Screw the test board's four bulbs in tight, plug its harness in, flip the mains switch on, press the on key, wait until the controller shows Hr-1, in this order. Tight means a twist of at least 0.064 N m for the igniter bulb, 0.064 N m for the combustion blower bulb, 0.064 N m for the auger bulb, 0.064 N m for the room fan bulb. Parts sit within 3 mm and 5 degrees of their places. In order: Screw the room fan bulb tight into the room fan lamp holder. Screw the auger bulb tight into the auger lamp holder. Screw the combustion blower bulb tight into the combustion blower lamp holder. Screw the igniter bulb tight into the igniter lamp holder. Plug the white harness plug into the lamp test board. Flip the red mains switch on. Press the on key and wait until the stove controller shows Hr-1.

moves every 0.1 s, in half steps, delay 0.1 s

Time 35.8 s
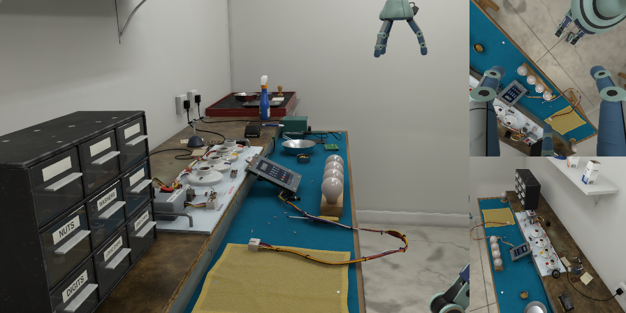C515 R618520598500600500512500401142t500418647i571541647m429541647e703470579

hold
B501499500
B503496500
B505492500
B508488500
B511483501
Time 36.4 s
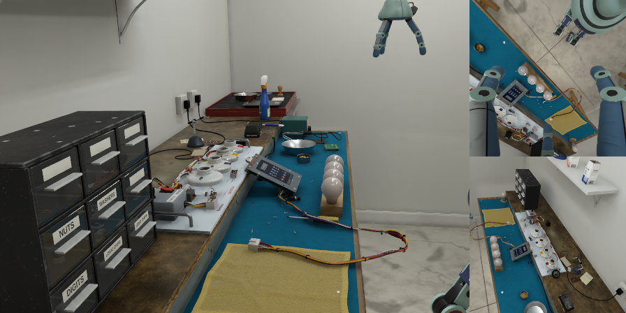C515 R617520600499600500512500401142t500418647i571541647m429541647e701470582

B513479501
B515476501
B517474500
B520471501
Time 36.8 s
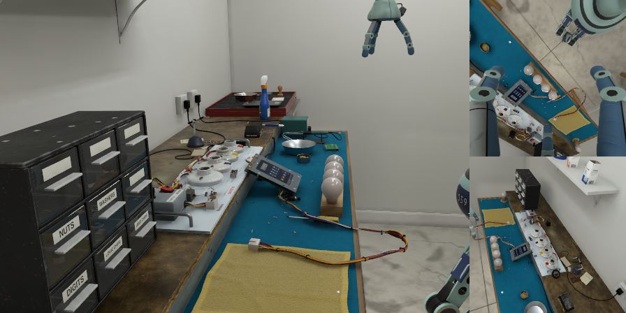C515 R610520609499600500513500401142t500418647i571541647m429541647e693470591

B521468501
B522466501
B523464501
B525463501
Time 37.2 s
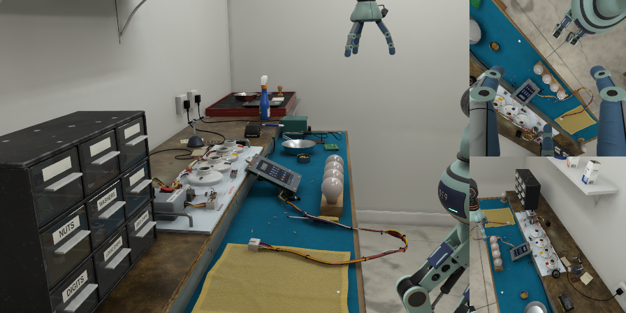C515 R600520620500600500513500401142t500418647i571541647m429541647e685470601

B526462501
B525462501
B525461501
B524462501
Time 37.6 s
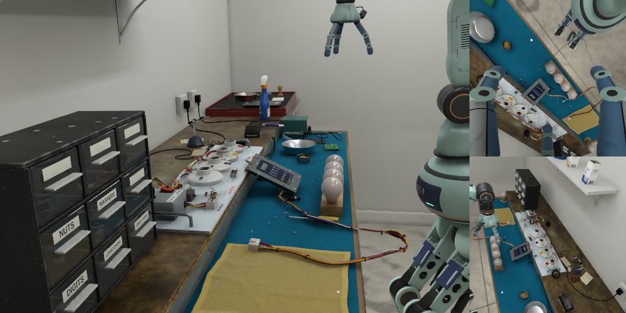C515 R585520636500600500513500401142t500418647i571541647m429541647e669470619

B524463501
B524465501
B522467501
B521468501
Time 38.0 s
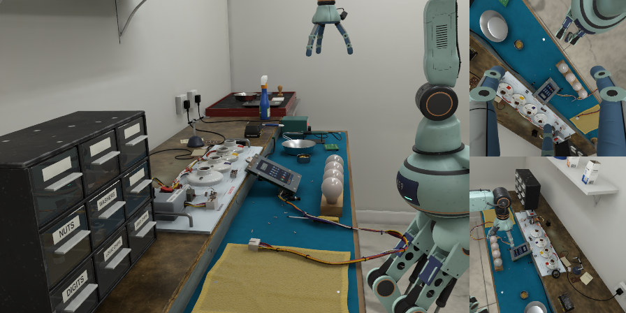C515 R575520649500600500514500401142t500418647i571541647m429541647e660470630

B519471501
B517474501
B515476501
B513480500
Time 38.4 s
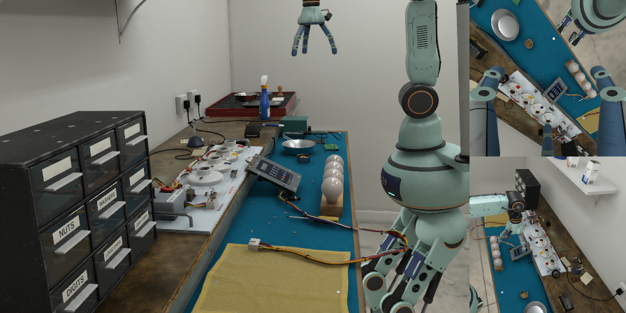C515 R565520660500600500514500401142t500418647i571541647m429541647e650470642

B511484500
B508488500
B505492501
B503496500
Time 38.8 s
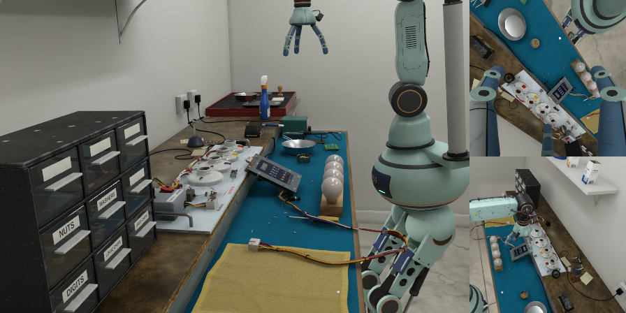C515 R558520667500600500514500401142t500418647i571541647m429541647e643470649

hold
hold
hold
hold
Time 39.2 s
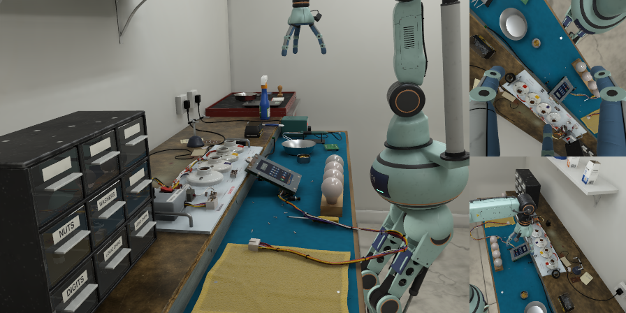C515 R558520667500600500514500401142t500418647i571541647m429541647e643470649

hold
hold
R501502498t500501500i499500500m501500500
R504510493t500512500i490494500m510494500
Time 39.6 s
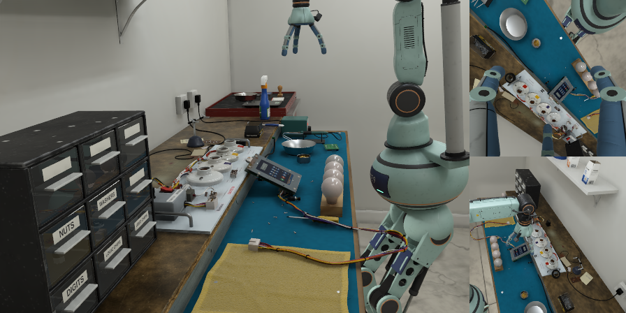C515 R558520667500600500514500401142t500418647i571541647m429541647e643470649

R507524483
R514546469500502500500t500511499i491495499m509495499
R522568457500504500500t500507499i491495499m509495499
R527584446500504500500t500506500i490495500m510495500
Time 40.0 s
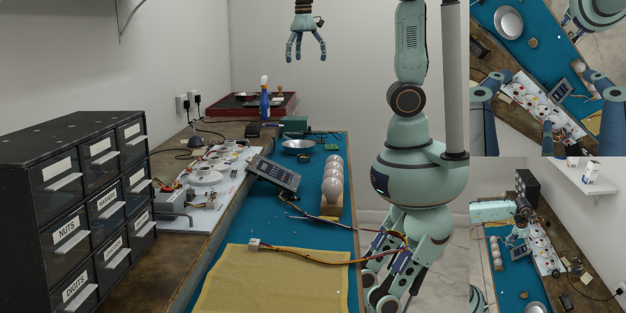C515 R560527663500600500513500401122t500431647i560534647m440534647e646469649

R530592438500504500500t500505500i490494500m510494500
R528594437500506500500t500506500i495497500m505497500
R530594438t500507500i496497500m504497500
R530596436498504499500t500507500
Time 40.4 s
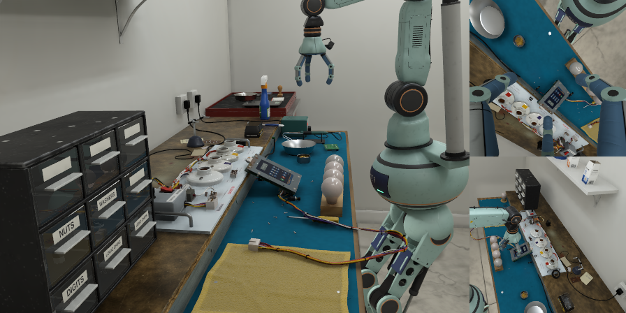C515 R566547649500600501509501400102t500439646i550529647m450529647e652469651

R530594438497506501500t500507501i484491499m516491499
R530596436t500501500i499499500m501499500
R529594436498504499500t500504500i493496500m507496500
R528594437498506499500t500500499i507504500m494504500
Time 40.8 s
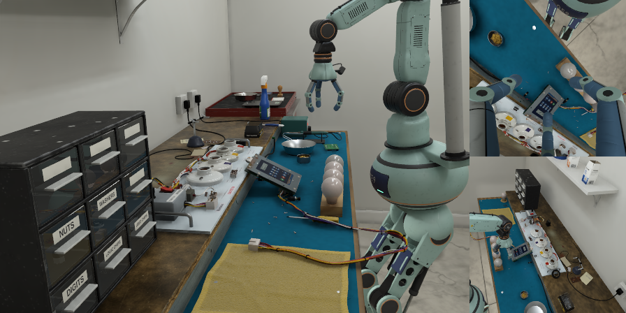C515 R574571634500600500505500400087t500445647i543525647m457525647e649469654

R527594439
R527586441500504500500t500499500i505503500m495503500
R524574449500504500500
R516556463
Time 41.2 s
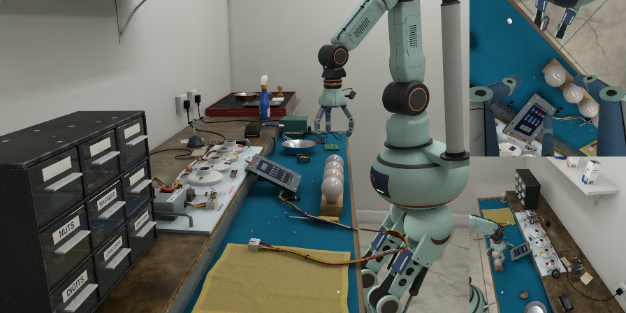C515 R580589621500600501502501400093t500445646i547527647m453527647e638470651

R509534478497502501500
R505514491
R503504497498500499500
hold
